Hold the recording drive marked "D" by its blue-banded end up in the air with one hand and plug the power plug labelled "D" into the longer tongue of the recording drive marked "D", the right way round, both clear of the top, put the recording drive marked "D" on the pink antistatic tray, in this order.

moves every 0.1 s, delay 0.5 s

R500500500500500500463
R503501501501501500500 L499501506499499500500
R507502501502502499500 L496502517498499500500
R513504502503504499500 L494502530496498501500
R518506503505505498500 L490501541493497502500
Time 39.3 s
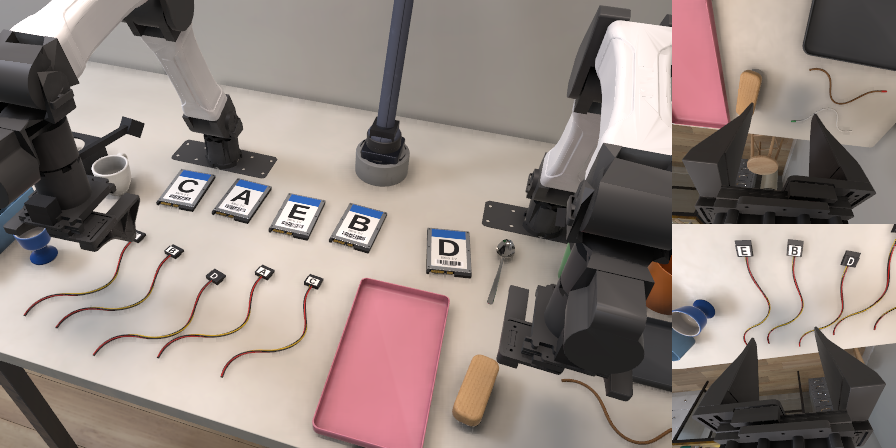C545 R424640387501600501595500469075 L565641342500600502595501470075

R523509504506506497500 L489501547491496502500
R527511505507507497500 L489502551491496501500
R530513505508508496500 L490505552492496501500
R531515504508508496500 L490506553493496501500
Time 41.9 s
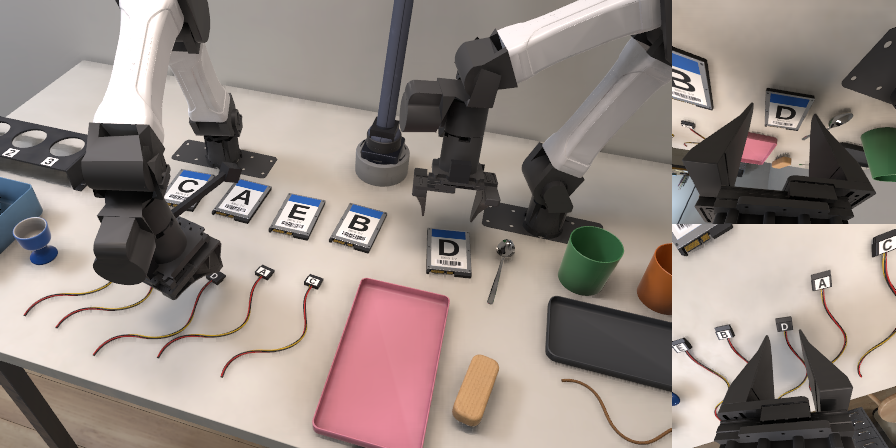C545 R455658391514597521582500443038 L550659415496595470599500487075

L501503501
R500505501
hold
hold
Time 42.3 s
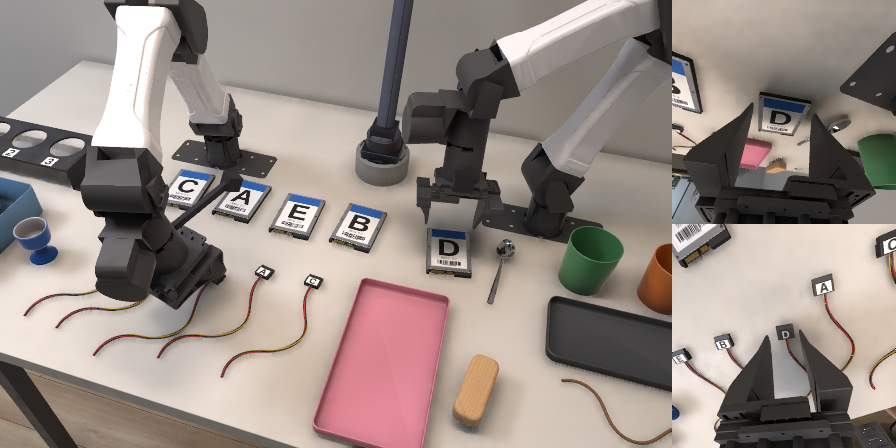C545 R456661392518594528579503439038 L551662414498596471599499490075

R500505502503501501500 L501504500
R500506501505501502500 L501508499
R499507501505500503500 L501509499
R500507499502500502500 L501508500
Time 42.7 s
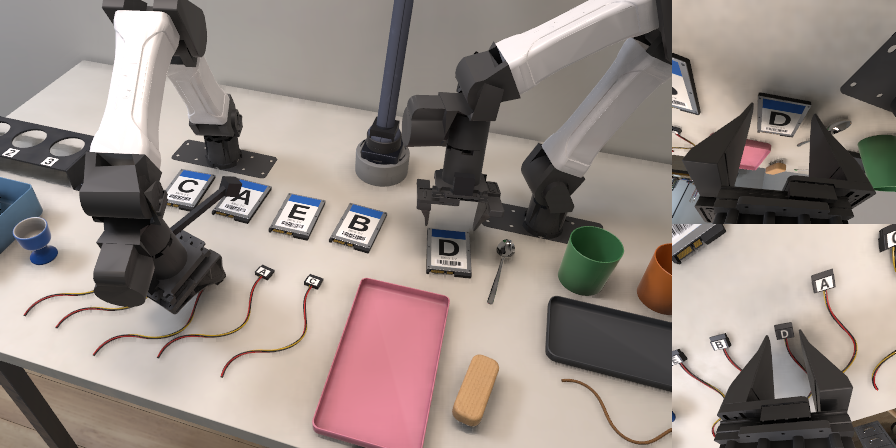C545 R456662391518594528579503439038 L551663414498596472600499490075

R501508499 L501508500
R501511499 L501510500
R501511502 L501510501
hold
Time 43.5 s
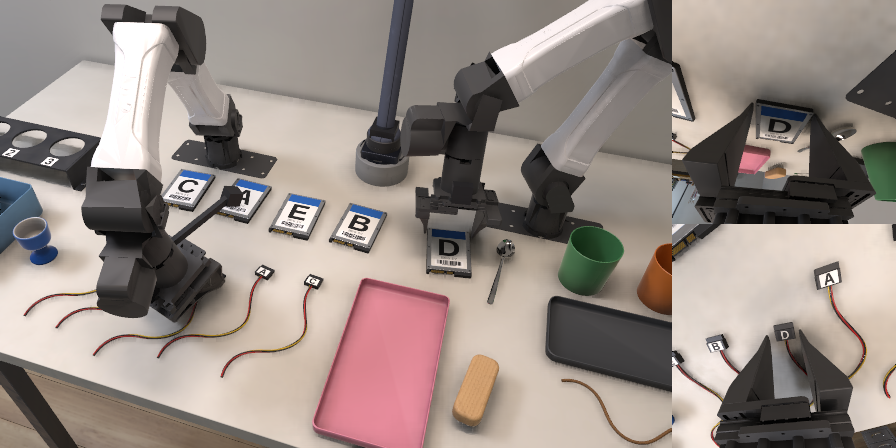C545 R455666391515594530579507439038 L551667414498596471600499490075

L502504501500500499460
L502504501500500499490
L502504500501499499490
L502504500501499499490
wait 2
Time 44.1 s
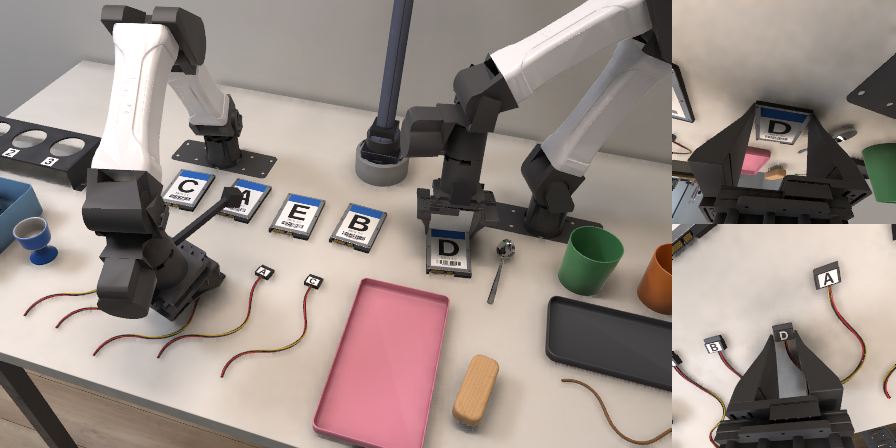C545 R456666390516594530579506439023 L551667414498596472600499490069

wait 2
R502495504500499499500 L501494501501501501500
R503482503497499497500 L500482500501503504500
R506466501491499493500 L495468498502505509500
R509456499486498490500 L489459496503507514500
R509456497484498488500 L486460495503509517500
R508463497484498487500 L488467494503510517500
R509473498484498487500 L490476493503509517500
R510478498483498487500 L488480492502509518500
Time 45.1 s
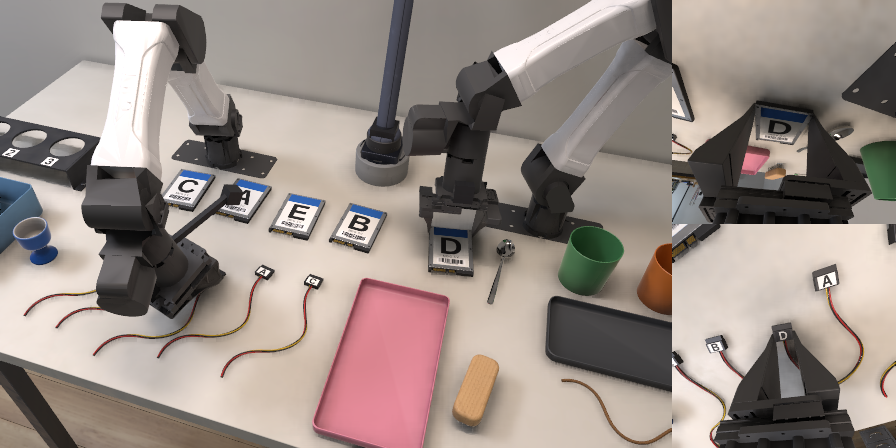C545 R456664391517594529579504439023 L552665414497596473599500489069

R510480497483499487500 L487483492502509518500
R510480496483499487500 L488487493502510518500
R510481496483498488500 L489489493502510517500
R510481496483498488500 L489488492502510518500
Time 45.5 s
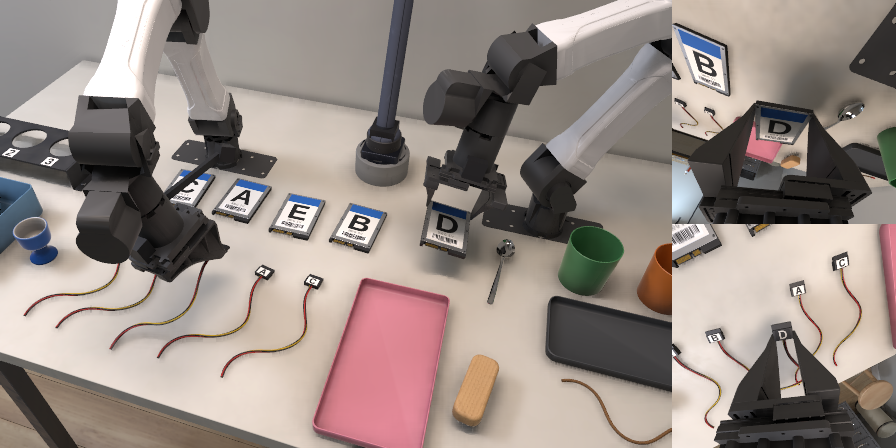C545 R459649389531595511579481442023 L549652413476595479596519478069

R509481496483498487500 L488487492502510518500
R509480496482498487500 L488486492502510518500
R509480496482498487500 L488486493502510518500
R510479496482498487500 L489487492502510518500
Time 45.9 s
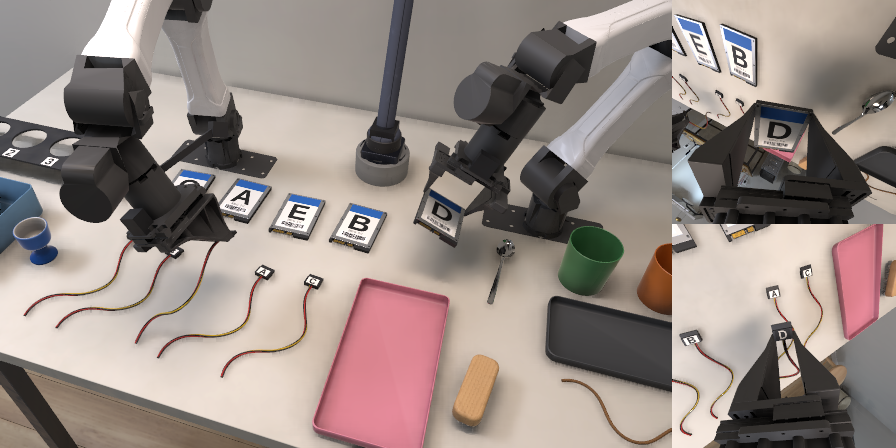C545 R463642387547588491575455451023 L545646410454588488586540469069

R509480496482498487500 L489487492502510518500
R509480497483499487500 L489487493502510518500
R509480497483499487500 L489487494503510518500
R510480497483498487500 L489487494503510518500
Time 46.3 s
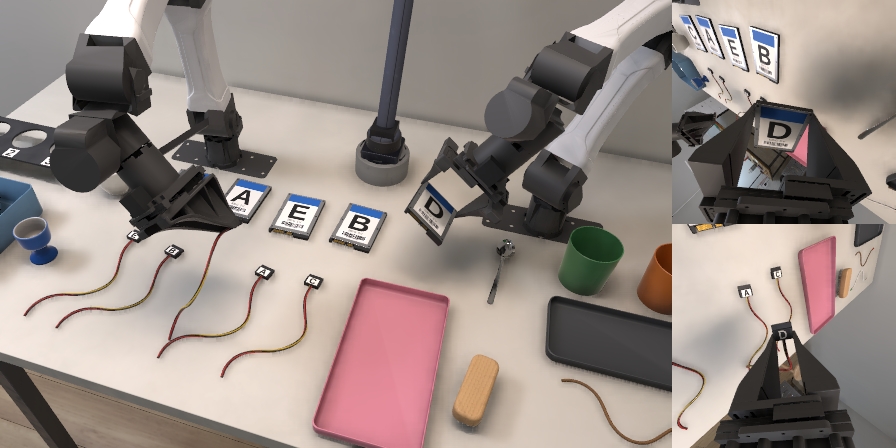C545 R467635385561575474567434465023 L542641408436577500570559461069

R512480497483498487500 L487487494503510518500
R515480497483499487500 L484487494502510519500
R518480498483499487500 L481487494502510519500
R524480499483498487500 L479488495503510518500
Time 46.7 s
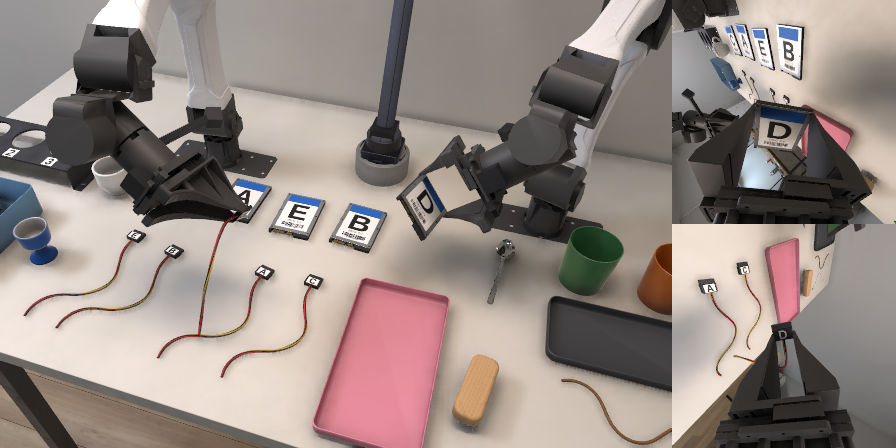C545 R471627383574553459553416486023 L538636405420559513548576455069

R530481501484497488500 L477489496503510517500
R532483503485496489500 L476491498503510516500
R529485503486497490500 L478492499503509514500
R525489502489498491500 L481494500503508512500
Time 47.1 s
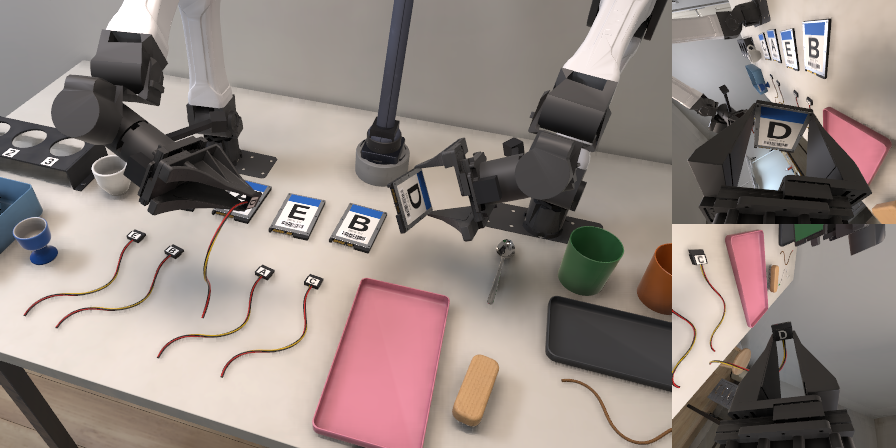C545 R476620381582529450538408507023 L532632403412539526524586454069

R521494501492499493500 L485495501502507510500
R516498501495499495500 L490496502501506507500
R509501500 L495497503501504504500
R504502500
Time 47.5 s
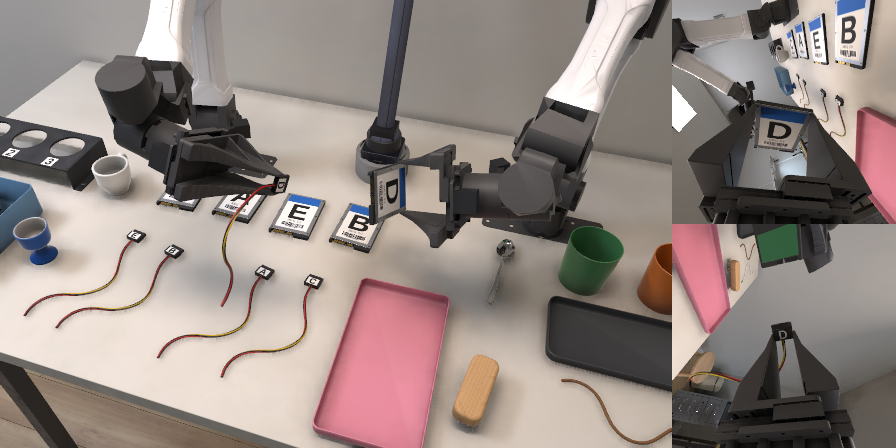C545 R485614380586507449524407527023 L525629401409522536504589456069

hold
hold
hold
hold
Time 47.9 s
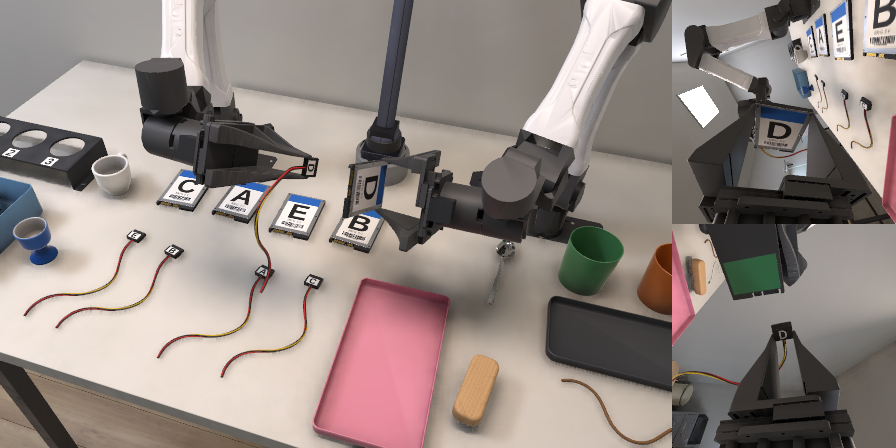C545 R494609381587491451513409540023 L518627400410509543489590458069

hold
hold
hold
hold
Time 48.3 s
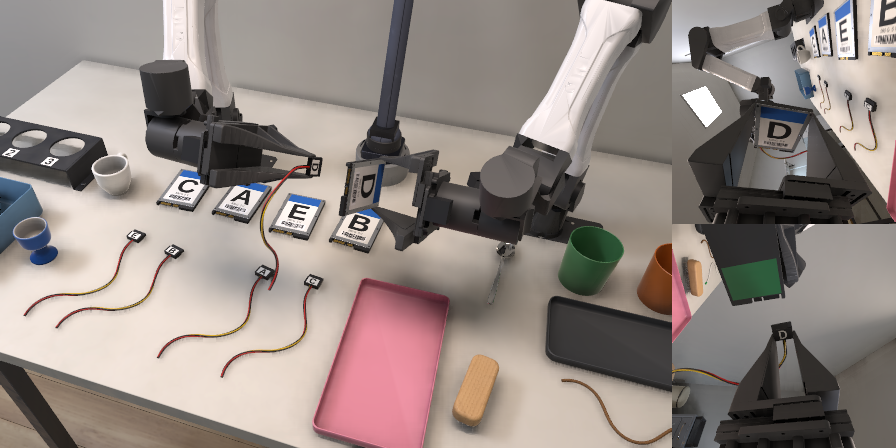C545 R494609381587491451513410540023 L517627400410508543488590459069

hold
R506504498501496501500
R511505495503493502500
R515505492504490504500
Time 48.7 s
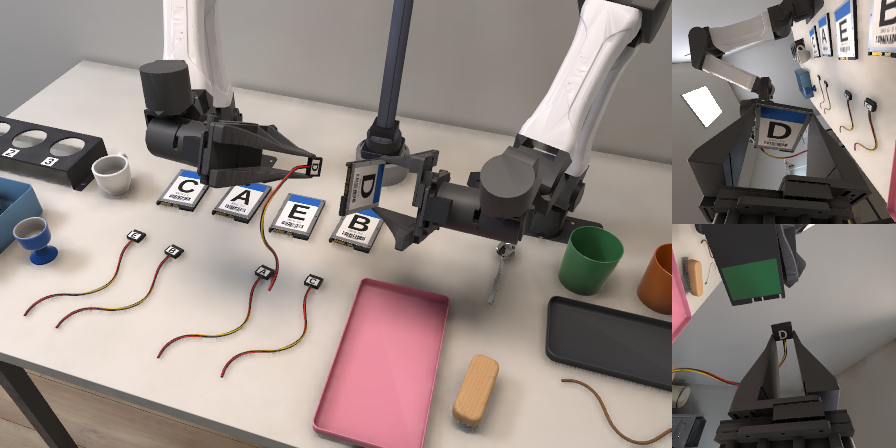C545 R494609381587491451513410540023 L517627400410508543488590459069

R516503491503489504500
R515502491502489504500
R513503493502490503500
R509502498
R506501502499498501500
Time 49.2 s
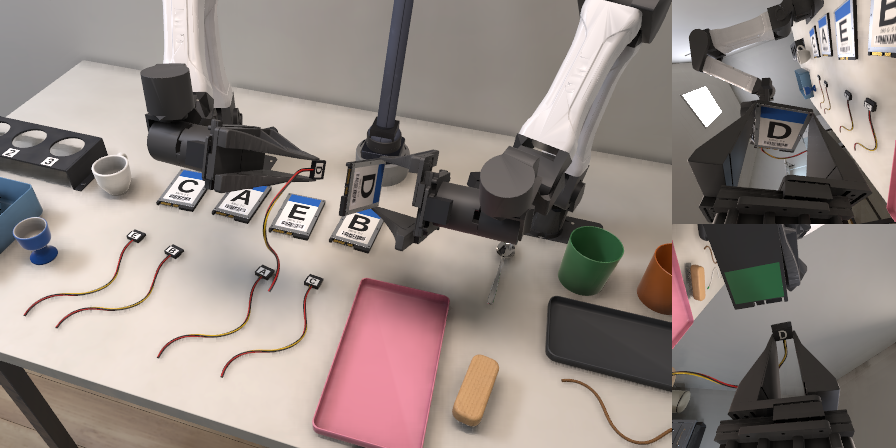C545 R497611380590494456512409538023 L517627400410508543488590459069

R505501504498500500500
R504501505
hold
hold
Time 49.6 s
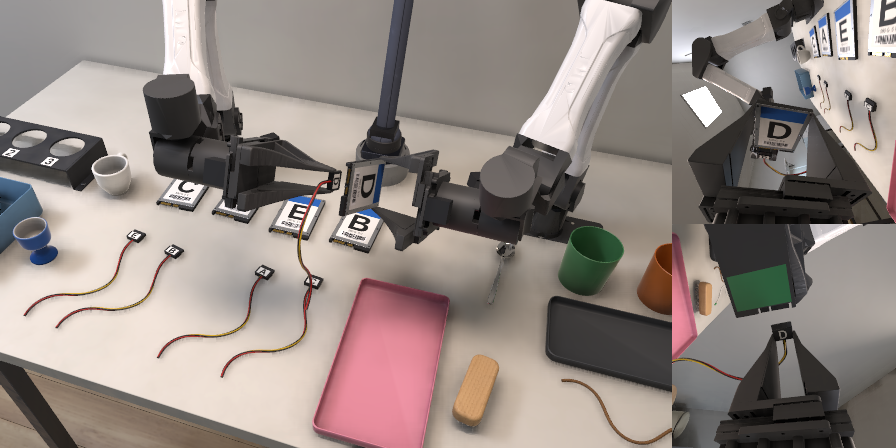C545 R502612377595499468512408537023 L517627400410508543488590459069

hold
hold
hold
hold
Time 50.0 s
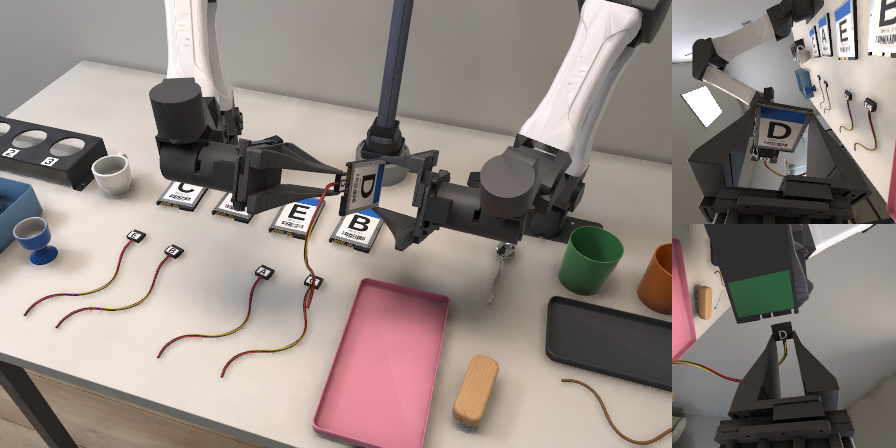C545 R503613378595499468512408538023 L517627400410508543488590459069

hold
hold
hold
R499496506501500499500
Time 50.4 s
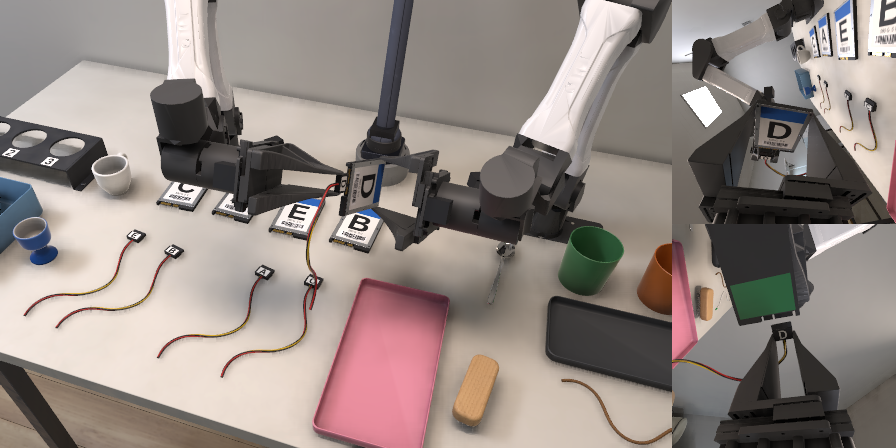C545 R503613378595499468512408538023 L517627400410508543488590459069

R497495509503499499500
R499495509
R502497506
R503500504
R503501504
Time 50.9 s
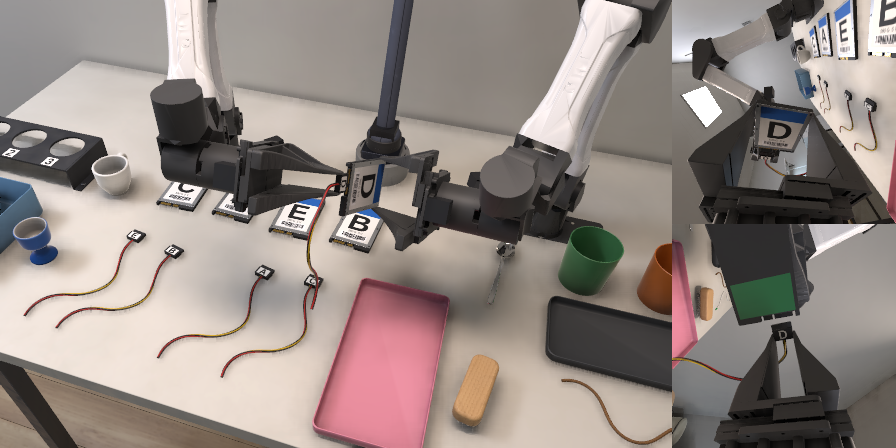C545 R503613378595499468512408537023 L517627400410508543488590459069

hold
L501500503500502501500
hold
hold
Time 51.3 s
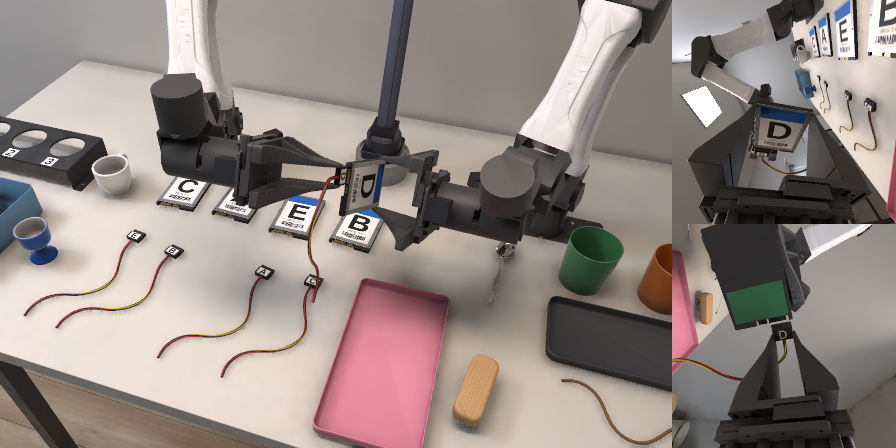C545 R503612380595499469511407536023 L517627400410508543488590459069

R507504514502495500500 L496498494497498502500
R511509525505490500500 L492495485494494503500
R514514535507485500500 L489492477491490503500
R517517544509480500500 L486488470488487504500
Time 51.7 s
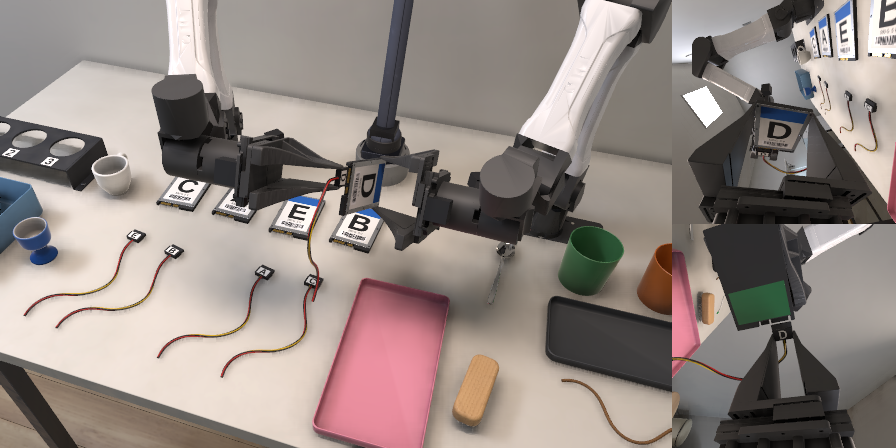C545 R503612380595499469511407535023 L517627401411508544488590459069

R519520548511477500500 L485485466487485505500
R520522551512475500500 L484483462486483505500
R520522553514475502500 L483482460486482505500
R521523556517475504500 L481480457485480506500
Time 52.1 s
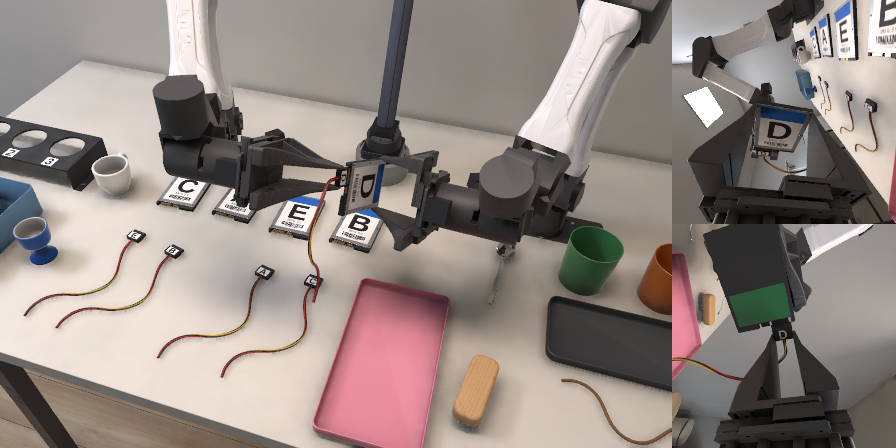C545 R503613382595499469510407535023 L517627400410508543488590458069

R522525564519471503500 L479477450483478507500
R523529573519465501500 L477473442480474508500
R523532583521460500500 L474468433477470509500
R524534593525455501500 L472463424475466511500
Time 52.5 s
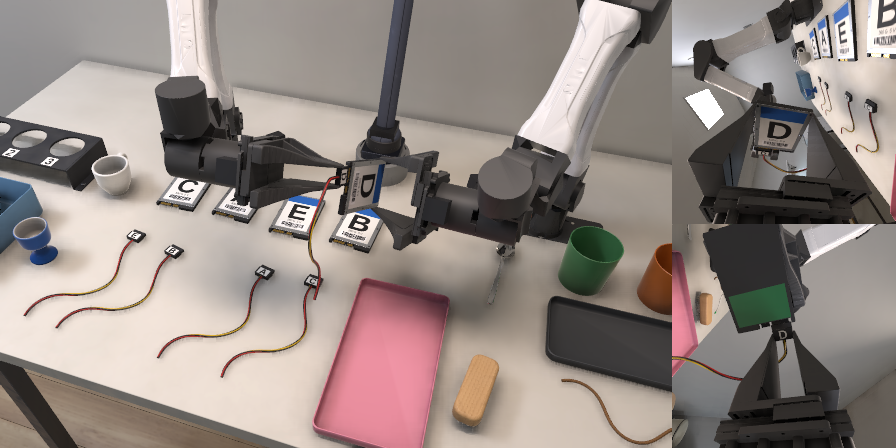C545 R504613383595497470509407537023 L517628400410508543488590457069

R524537601529450501500 L471457417473462512500
R524537606531447501500 L470453412471460513500
R523537607531446502500 L470452410
R523537607 L470452411470460514500
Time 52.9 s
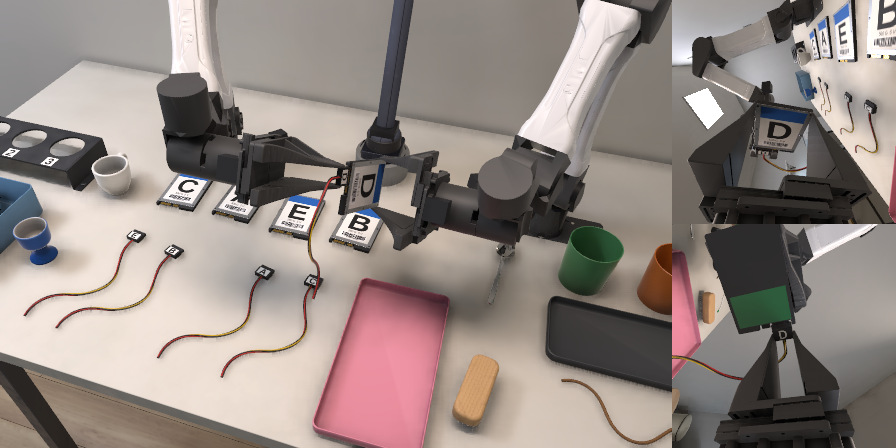C545 R504613384595498469511408537023 L517627399410508542488590457069

L470451411470460514500
hold
hold
R522533598528450502500 L471457419473463512500
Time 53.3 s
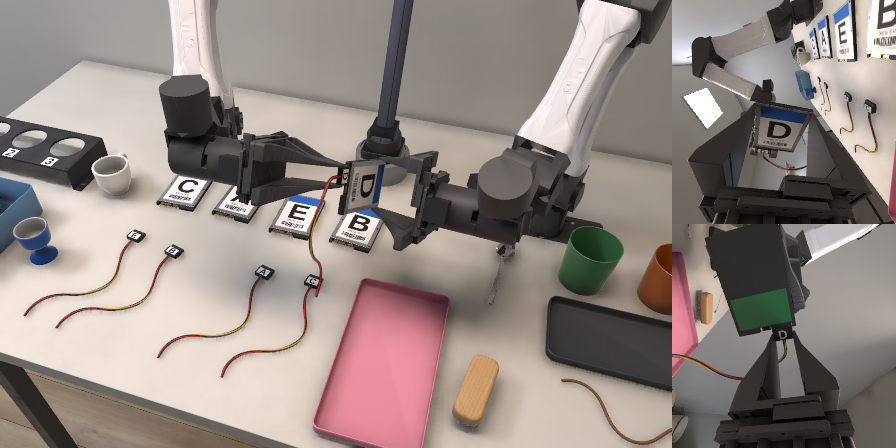C545 R504614384595497470509407537023 L517628399409509542489590458069

R521530589525455502500 L473463428476467510500
R520528579523460502500 L475469437479471509500
R520525568520465501500 L477474445481475508500
R518521557517470501500 L480478454483479507500
R516517546514475501500 L483483463486484506500
R514513536511480501500 L486487471488488505500
R512509526508486501500 L489490480491492504500
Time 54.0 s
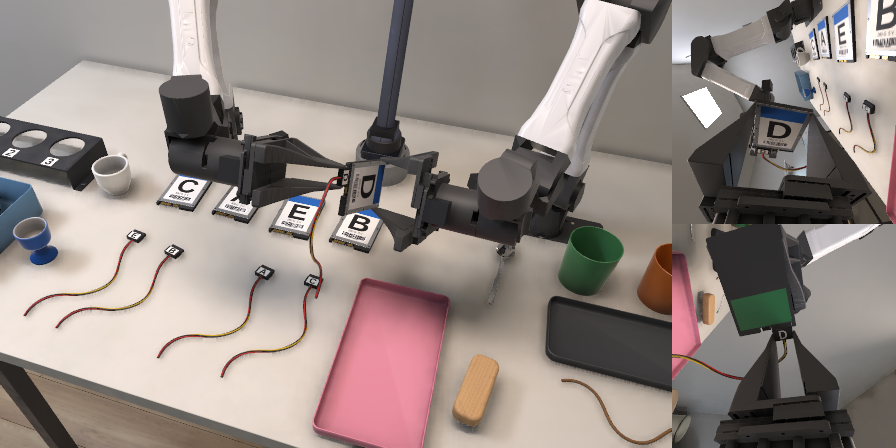C545 R504614384595498469510407536023 L517628399410509542489590458069

R508504516506491501500 L493493488494495503500
R504498505503496500500 L497496497497499502500
R500492496499501499500 L501498505499503502500
R496488488497505499500 L505500510501506501500
R496487487496506499500 L506501511502506501500
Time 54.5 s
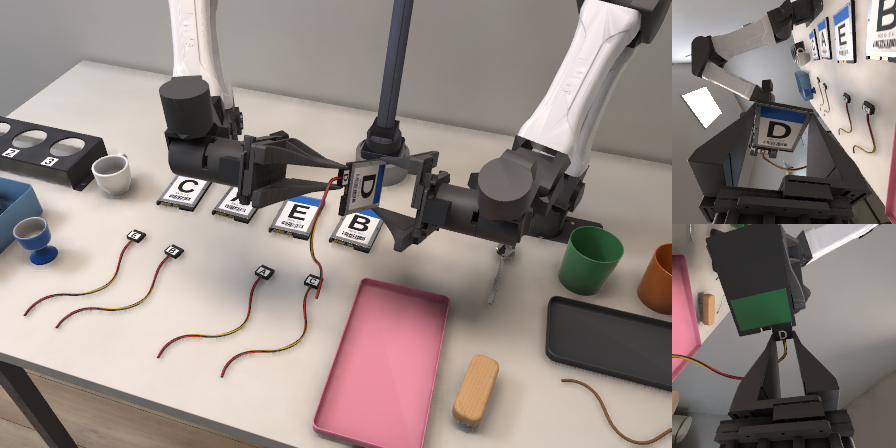C545 R504614383595498468510407536023 L517628400410508543489591459069

R498487489496504499500 L505500510
R500490495497501499500 L503498505500503502500
R503494500499499500500 L501498501499501502500
R503495501499499500500 L500498500
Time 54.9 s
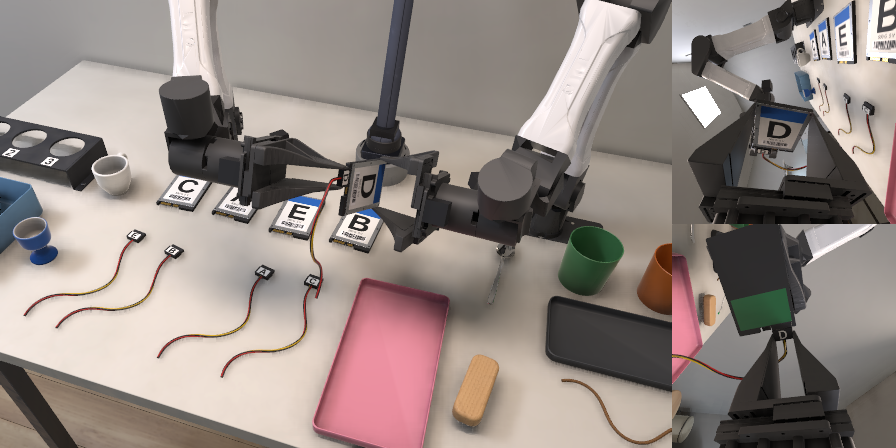C545 R504614382594498466511407535023 L518628401411508545488591460069

hold
L500497501498501502500
hold
hold
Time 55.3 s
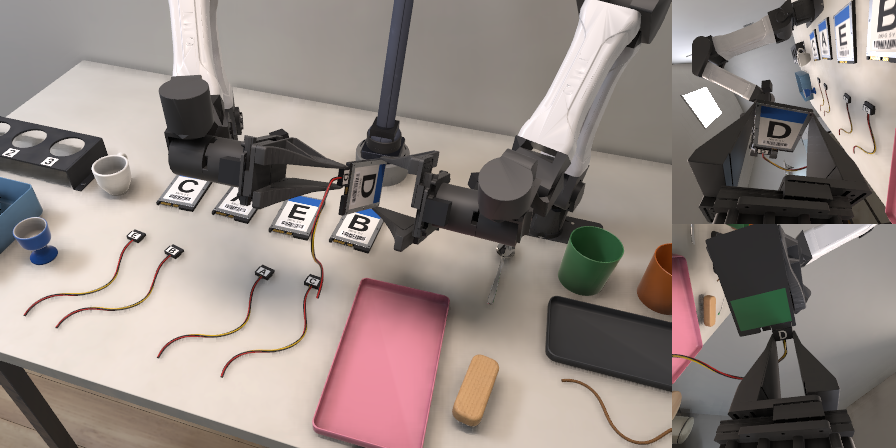C545 R504614382594499467511407535023 L518628401411508545488591460069

R501494499499499500532
hold
hold
hold
R500496500
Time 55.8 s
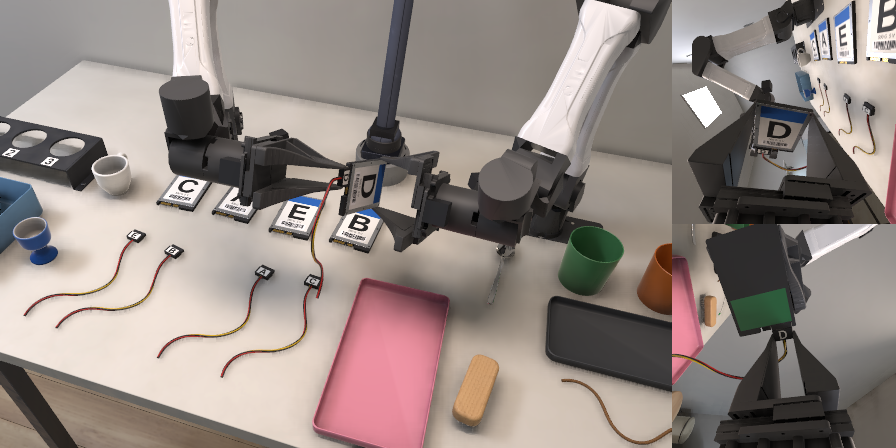C545 R504614382594499467511407534023 L518628401411508545488591460069

R491495501
R480494501499500499500
R466493500499503499500
R457494498499505500500 L500497499498501501500
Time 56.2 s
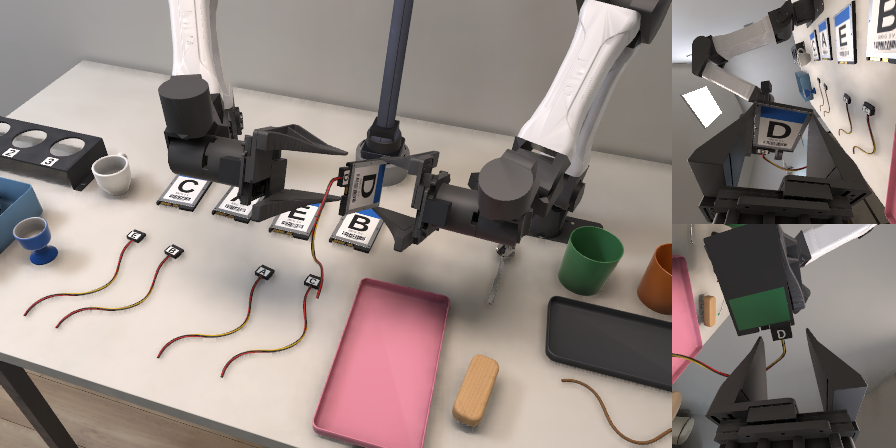C545 R504613382595499467511407535055 L518628401411508545488591460069

R452496495500509500500 L499498495497499498500
R450498491500512500500 L498496488496498494500
R452498490500514500500 L498493480495495490500
R456498490500513500500 L499492474493494487500
R461498492500511500500 L499494472493493485500
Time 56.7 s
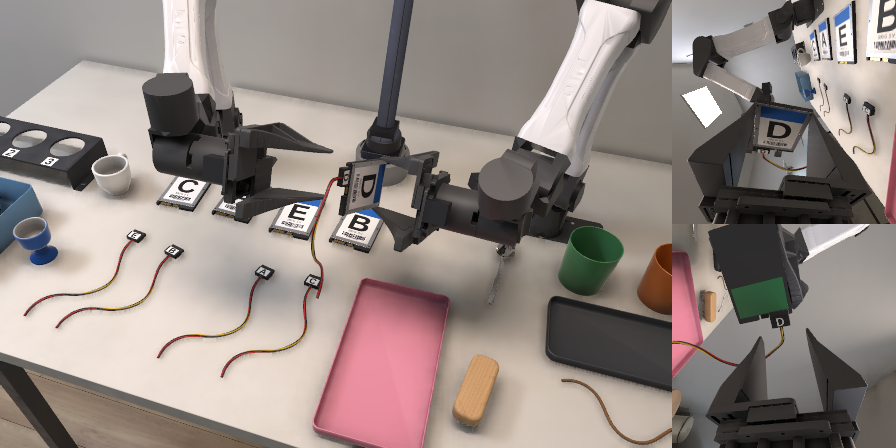C545 R495612381594498465511407535055 L518628401411508545488591460069

R467498493500510500500 L499495472494493484500
R473498494500508499500 L500496472495493483500
R479498495500506499500 L500496471495493483500
R487499497 L500495471495492483500
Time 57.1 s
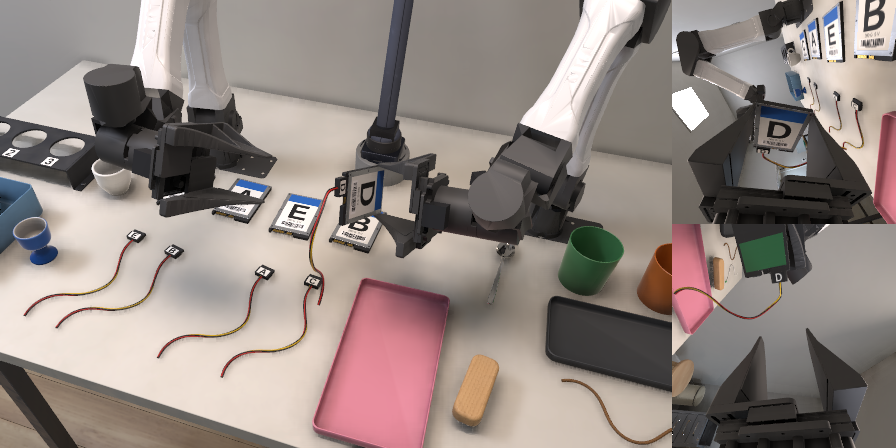C545 R478611377587499451517407533055 L518629397411518541499591459069

R494500498500501500500 L500495471494492483500
L500495471494493483500
L500496470495493483500
L500497472495493483500
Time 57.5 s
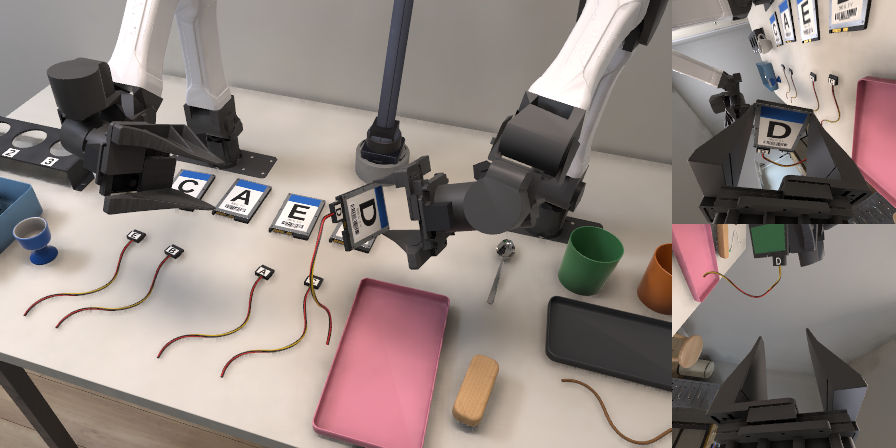C545 R464611374579498439521407530055 L518628386415545529528584453069

L500498475495493483500
L500502480495493483500
L501507484495492483500
L502513490495492483500
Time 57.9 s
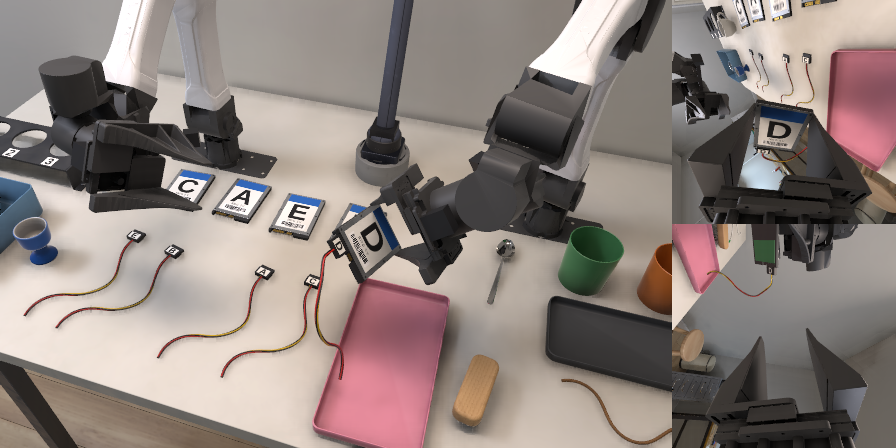C545 R462611373578498437522407530055 L518627375427566517553570453069

L503518495495493483500
L504525503495493483500
L505532510495492483500
L507540519496492483500
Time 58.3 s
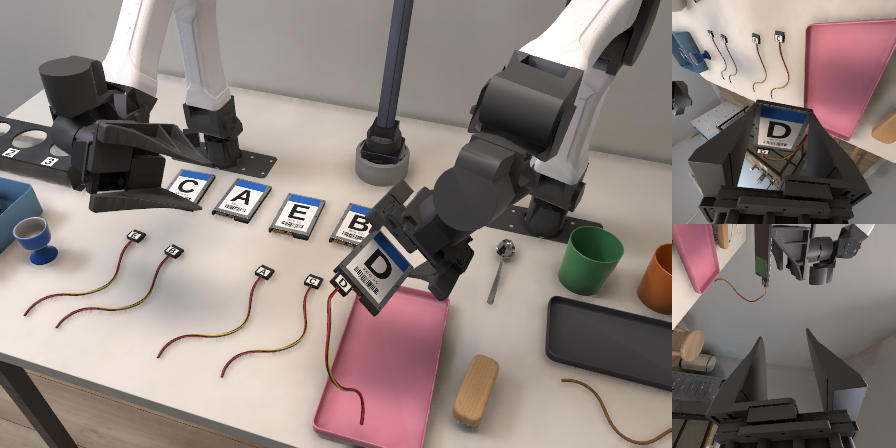C545 R462611373578498437522407530055 L520629366445583505573551455069

L509543523496493484500
L508538522496494487500
L506531519496495490500
L504523515497496492500
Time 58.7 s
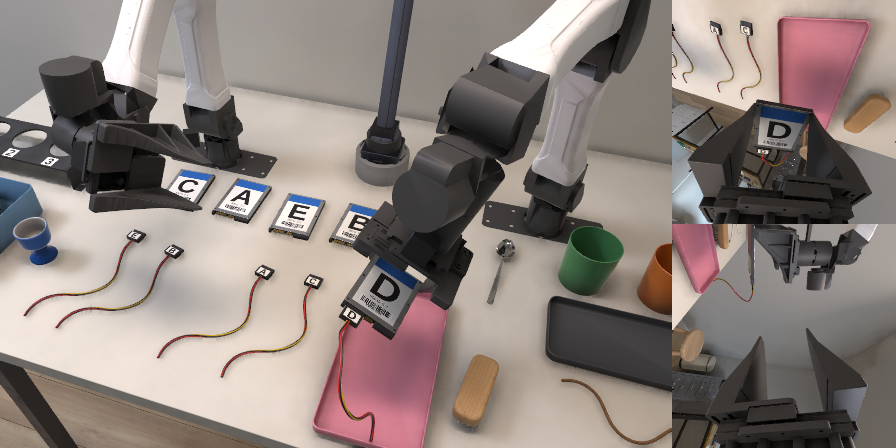C545 R462611373578498437522407530055 L521635365464593496586532460069

L503518511497497494500
L501512506
L501507502499499498500
hold
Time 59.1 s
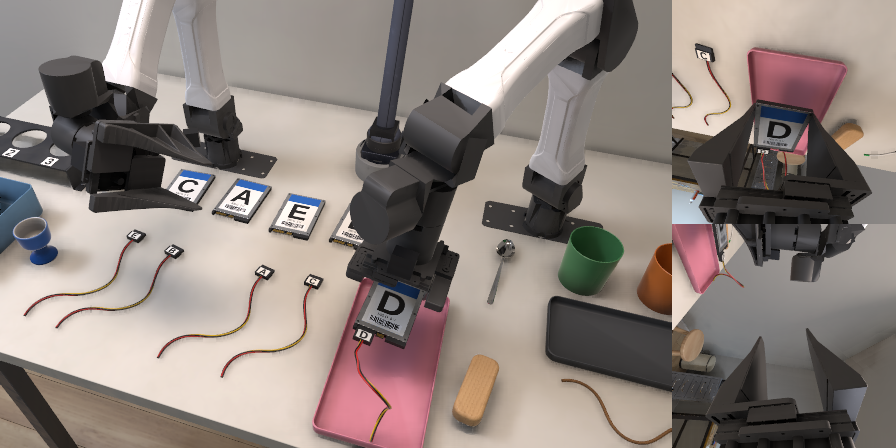C545 R462611373578498437522407530055 L525654374489599489595507468069

hold
hold
hold
hold
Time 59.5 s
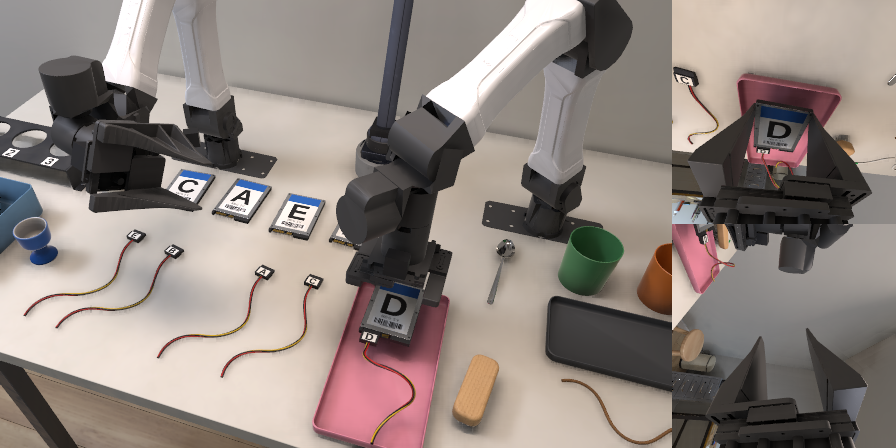C545 R462611373578498437522407530055 L526659378495599486596501471069

L499505494500498500500
L499508489501497500500
L498511488502497500500
L498511487501497500500
L497510489500498501500
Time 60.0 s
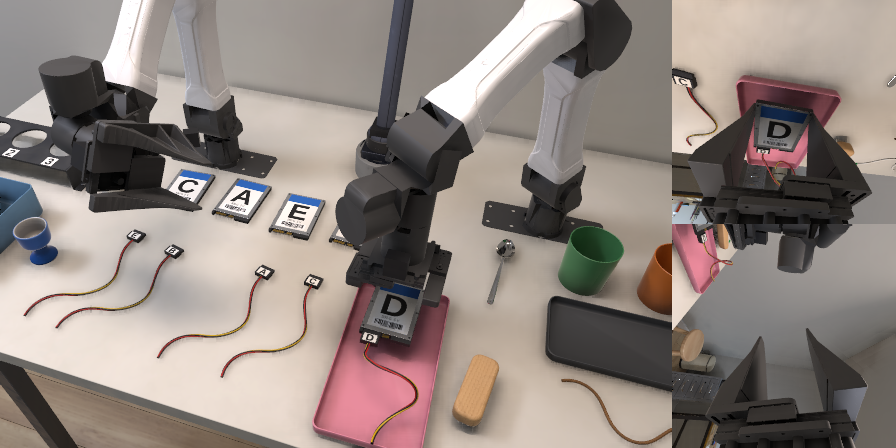C545 R462611373578498437522407530055 L527659378496599486596500471069

L496509493
L497508496
L500509498
L501507500501500500500
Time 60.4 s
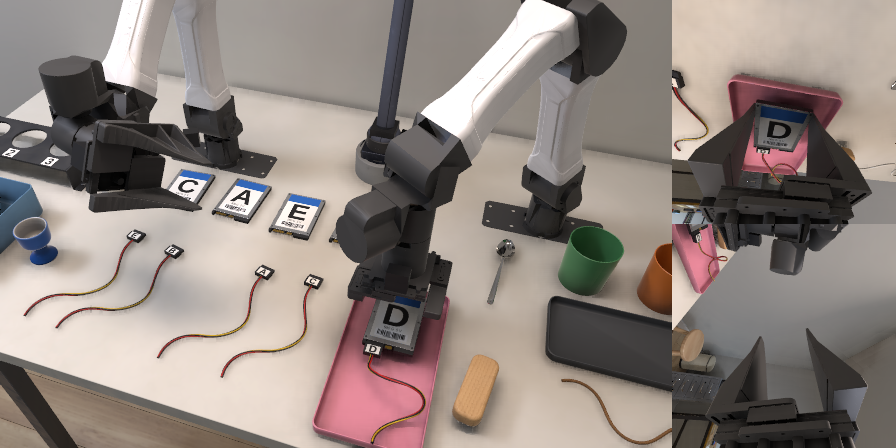C545 R462611373578498437522407530055 L527663376498599489597499475069

hold
hold
L501505500501500499510
hold
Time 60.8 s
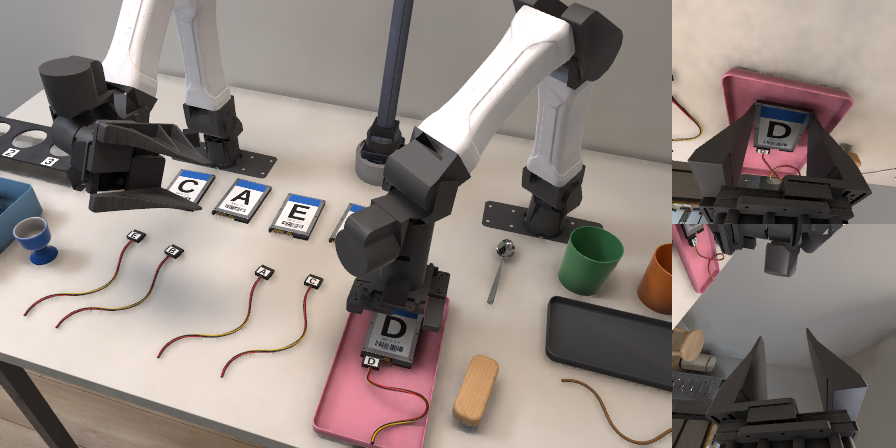C545 R462611373578498437522407530055 L526666373497599488597500476069

hold
hold
hold
hold
L501500500
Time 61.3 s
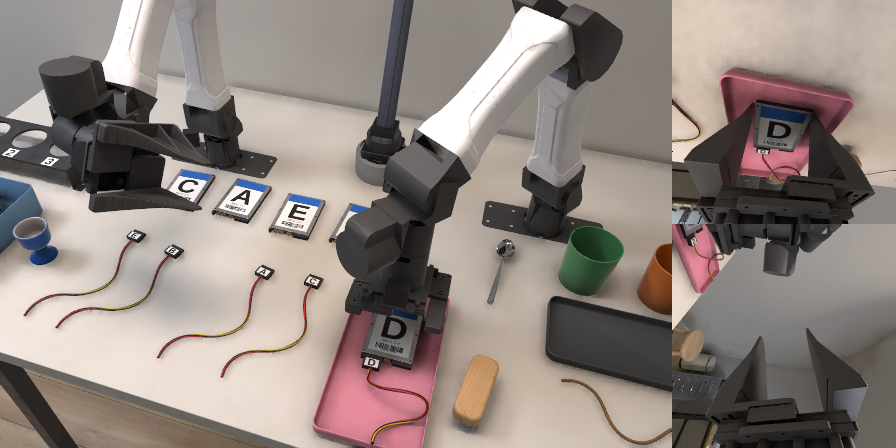C545 R462611373578498437522407530055 L527666373497599488597500476075

L501493500
L502482500
L503469500
L506459500
L510455501
L513458502
L513463503
L512469503
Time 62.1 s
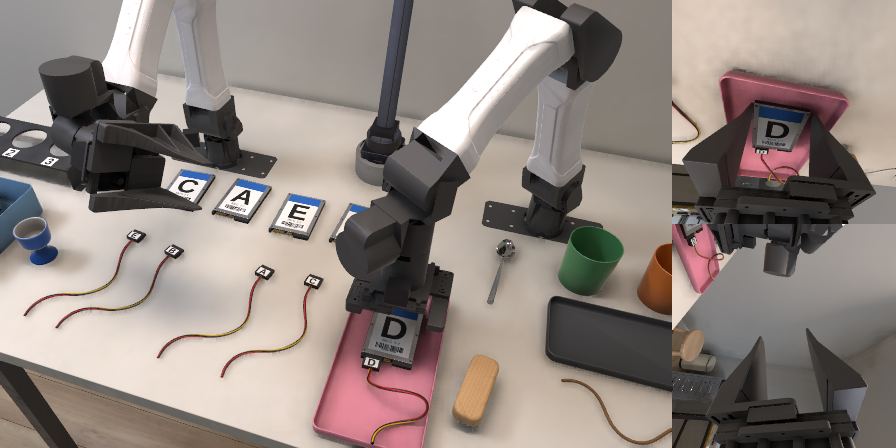C545 R462611373578498437522407530055 L527665374499599490597499476075

L509475502
L506482502
hold
L500493500
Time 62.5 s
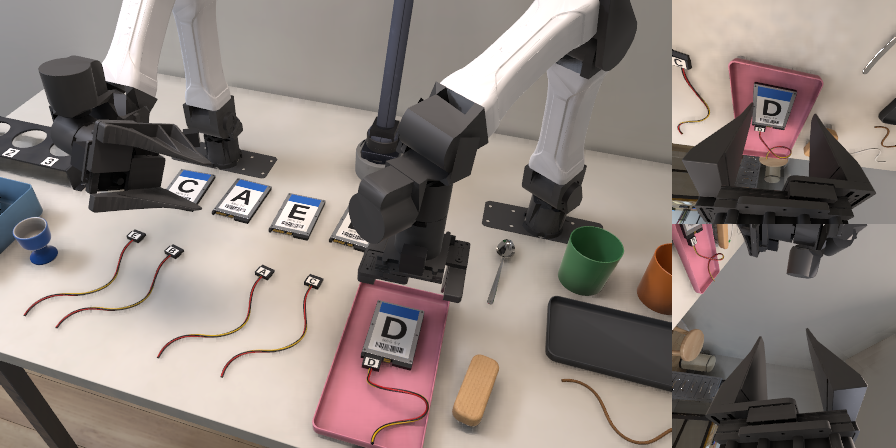C545 R462611373578498437522407530055 L531650375498599489597499476075

hold
hold
hold
hold
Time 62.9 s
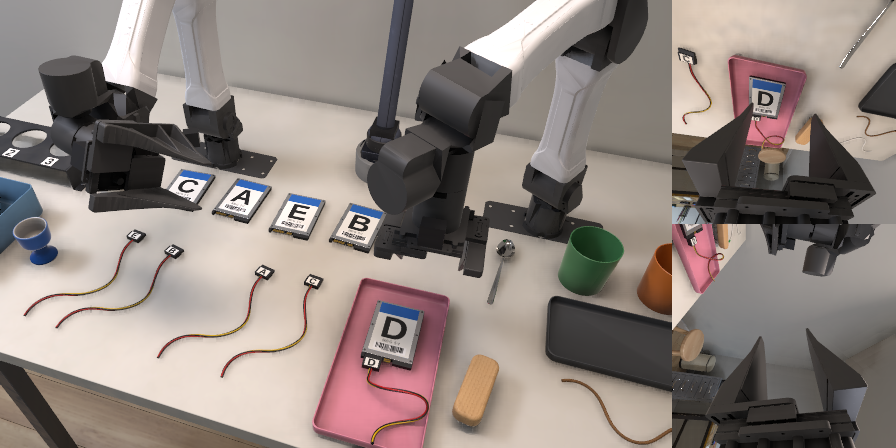C545 R462611373578498437522407530055 L536641376499599489597499476075

hold
hold
hold
hold
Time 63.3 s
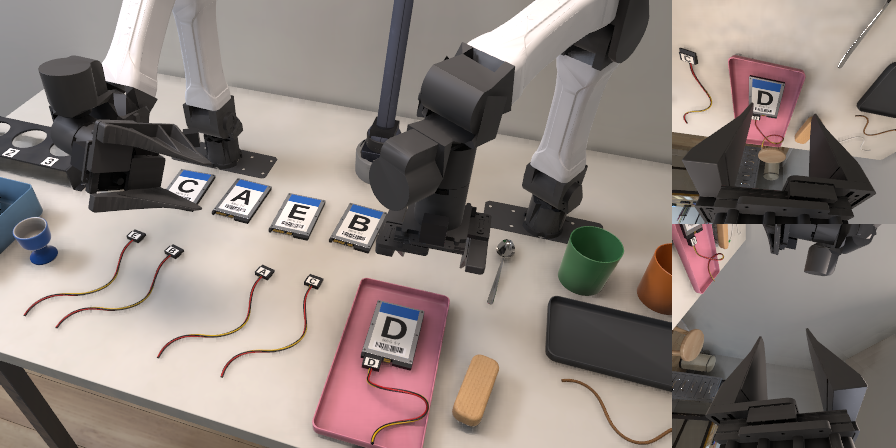C545 R462611373578498437522407530055 L536641376499599489597499476075

hold
hold
hold
hold
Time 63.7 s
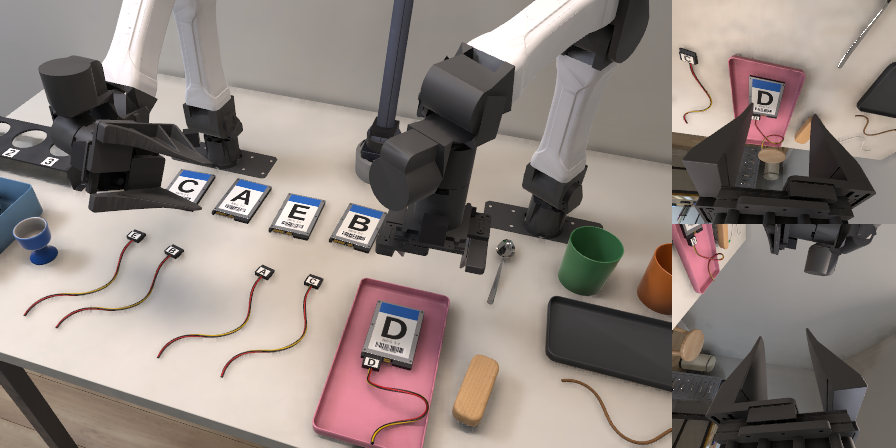C545 R462611373578498437522407530055 L536641376499599489597499476075

hold
hold
hold
hold
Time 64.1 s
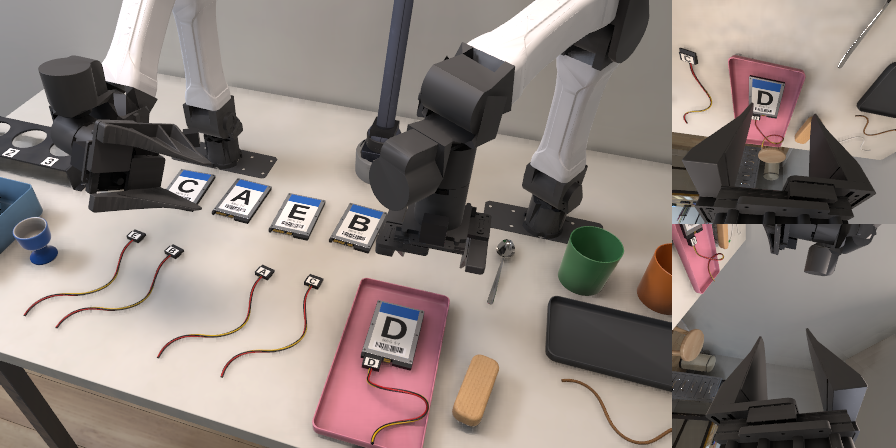C545 R462611373578498437522407530055 L536641376499599489597499476075

done
